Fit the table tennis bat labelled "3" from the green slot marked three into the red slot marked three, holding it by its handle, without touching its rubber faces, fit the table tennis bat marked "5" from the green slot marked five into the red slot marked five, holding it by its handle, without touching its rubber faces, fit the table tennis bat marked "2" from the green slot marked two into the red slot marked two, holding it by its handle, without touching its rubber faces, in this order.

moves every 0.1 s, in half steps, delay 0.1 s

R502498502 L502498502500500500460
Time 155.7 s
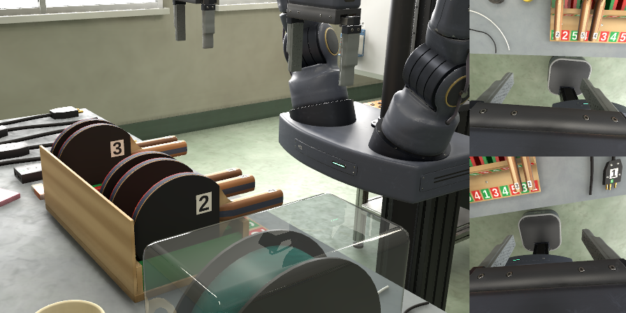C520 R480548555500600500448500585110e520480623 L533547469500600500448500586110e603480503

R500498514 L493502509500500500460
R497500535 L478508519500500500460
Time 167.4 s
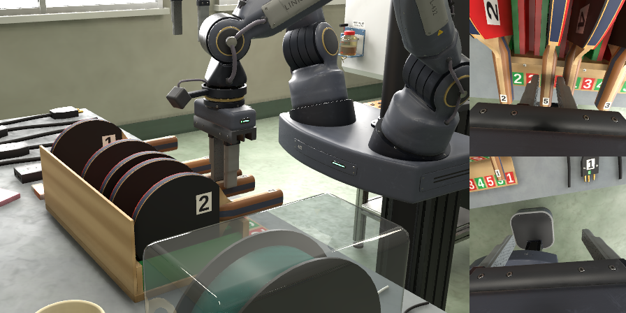C520 R477548577500600500448500585110e527479637 L498594475500600500443500582027e564496492

L502516502
L502506500
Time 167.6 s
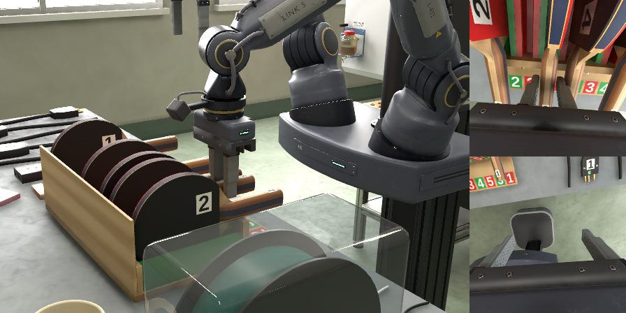C520 R477548577500600500448500585110e527479637 L497598475500600500443500582027e562497491

hold
hold
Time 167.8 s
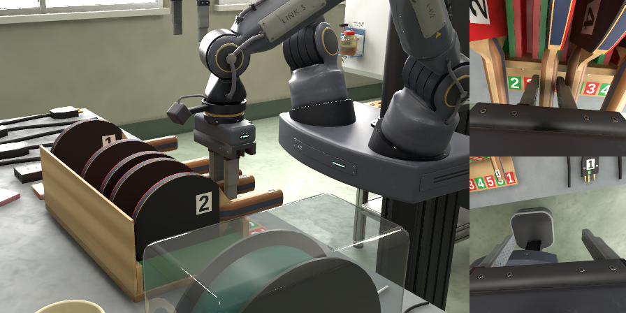C520 R477548577500600500448500585110e527479637 L497599475500600500443500582027e562498491

L502498502500500500472
hold
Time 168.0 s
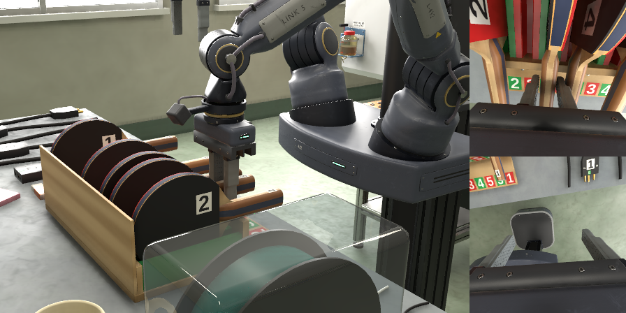C520 R477548577500600500448500585110e527479637 L497599475500600500443500582027e562498491

hold
hold
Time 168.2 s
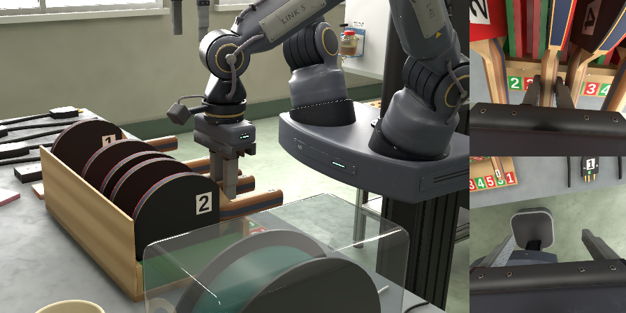C520 R477548577500600500448500585110e527479637 L497599475500600500443500582022e562498491

hold
hold
L502476502
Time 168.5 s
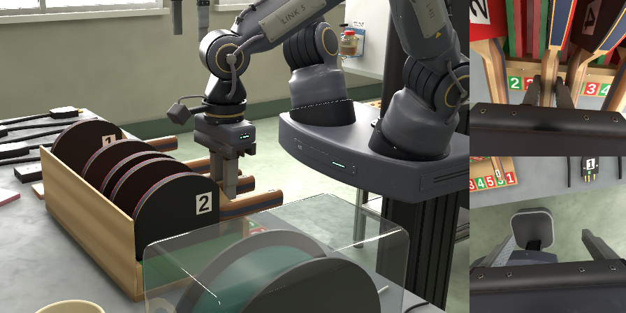C520 R477548577500600500448500585110e527479637 L498599475500600500443500582022e562498491

L502452502
L500422500
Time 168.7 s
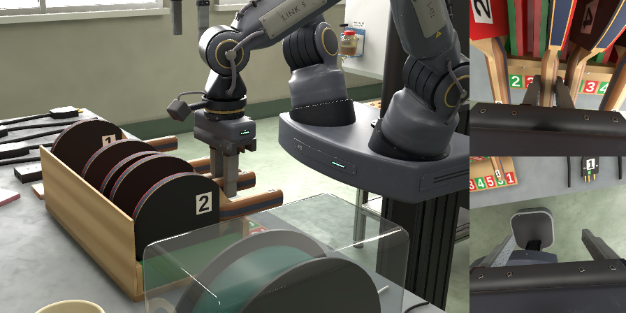C520 R477548577500600500448500585110e527479637 L498596475500600500443500582022e563497491

L500402500
L500400500
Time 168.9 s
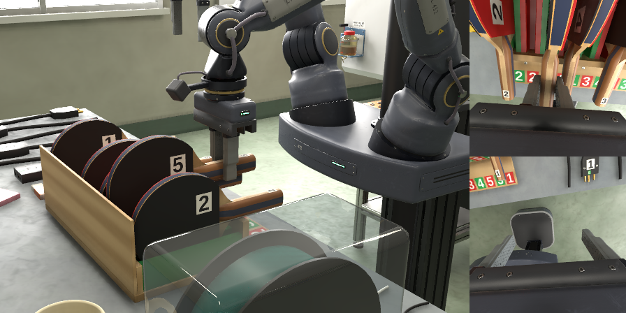C520 R477548577500600500448500585110e527479637 L498587475500600500443500582022e565495492

L502416502
L502448502
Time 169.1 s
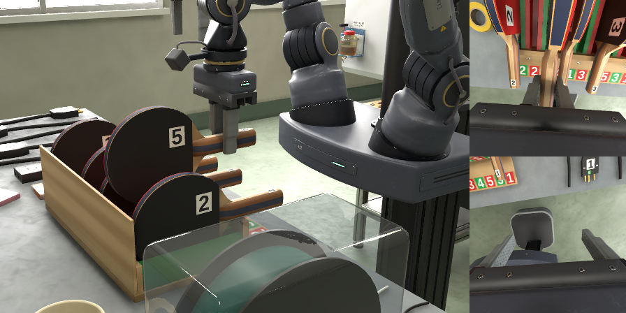C520 R477548577500600500448500585110e527479637 L498576475500600500443500582022e568492494

hold
L500498500
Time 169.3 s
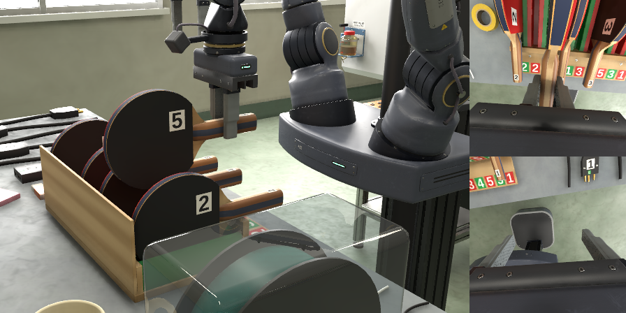C520 R477548577500600500448500585110e527479637 L498572476500600500443500582022e570491495

hold
L502494500
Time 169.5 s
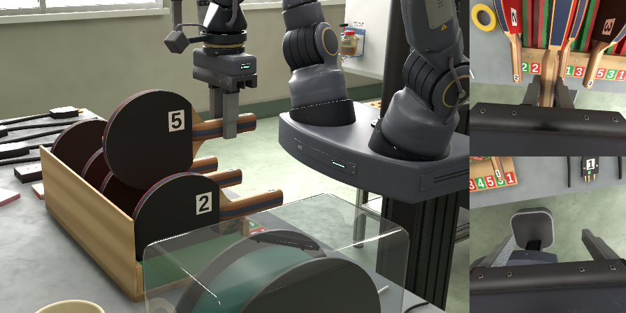C520 R477548577500600500448500585110e527479637 L497572475501600500443500582022e570491495

L502476502
L501452504
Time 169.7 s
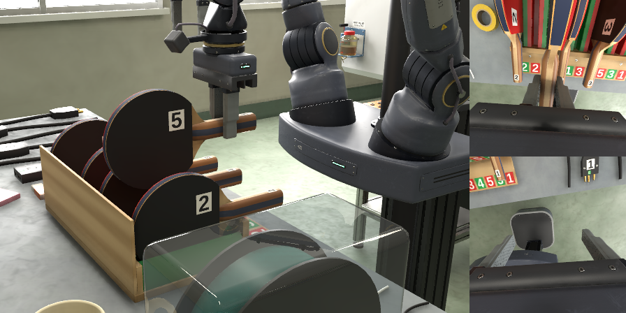C520 R477548577500600500448500585110e527479637 L498572475501600500443500582022e570491495

L493424511
L485412524
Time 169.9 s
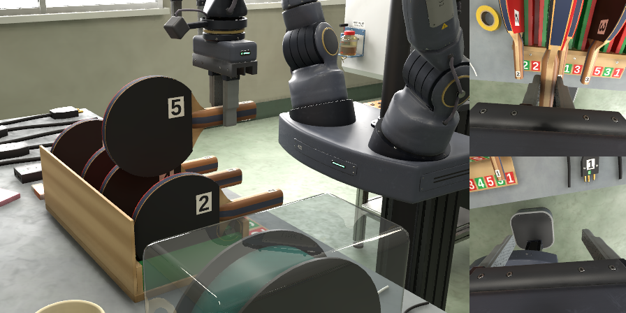C520 R477548577500600500448500585110e527479637 L497565476500600500443500582022e571490496

L467436553
L449472580
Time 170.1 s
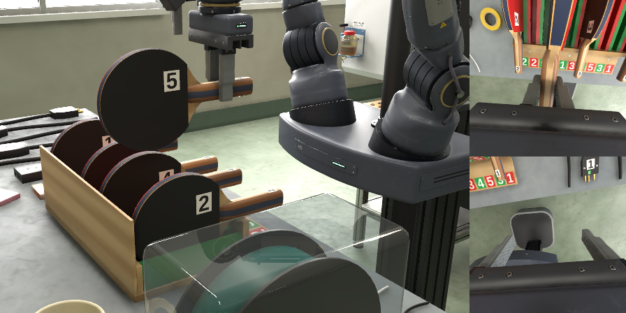C520 R477548577500600500448500585110e527479637 L495556479500600500443500582022e571489498

L438494591
L436502594498500502500
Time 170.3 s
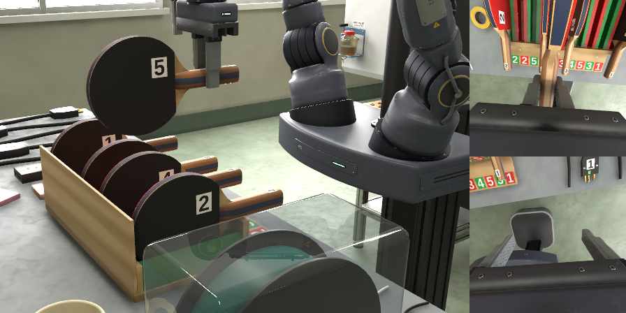C520 R477548577500600500448500585110e527479637 L488554489501600500443500582022e567489501

L442518589
L445536586
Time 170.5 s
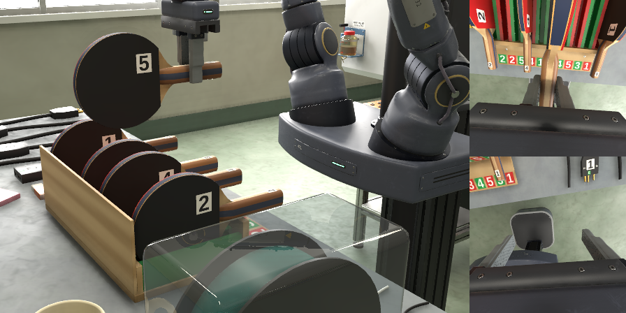C520 R477548577500600500448500585110e527479637 L482555499500600499443501582022e561491504

L453560571
L465582553
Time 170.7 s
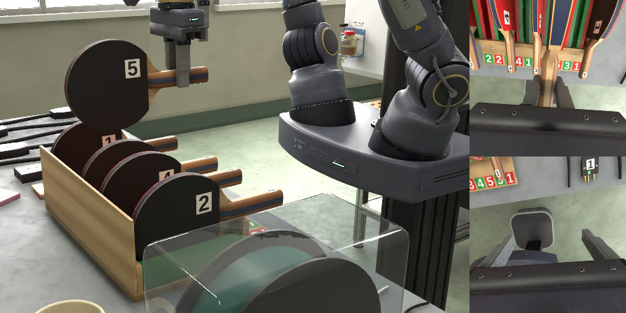C520 R477548577500600500448500585110e527479637 L476561508500600499443501582022e555493508

L480598533e464530499
L492598515
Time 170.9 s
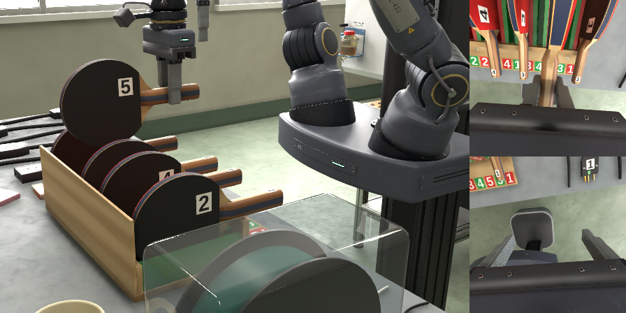C520 R477548577500600500448500585110e527479637 L472571513501600499443501582022e550496510

R504498499 L499580504
L502558502
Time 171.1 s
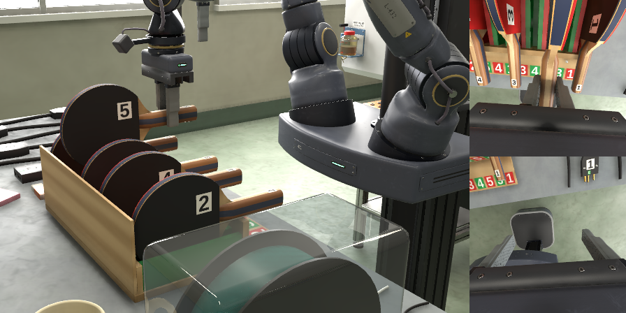C520 R477548577500600500448500585110e527479637 L471581514500600500443501582022e547499509

L502528500
hold
